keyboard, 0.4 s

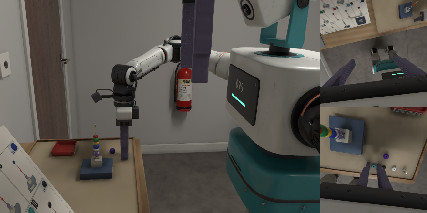R -107 429 865, -1 100 0, -12 0 99, 23. L 58 83 505, 0 100 0, -5 0 100, 128. Base. Camera 453, 1 29 96, 100 -2 0

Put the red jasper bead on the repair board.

R> r33
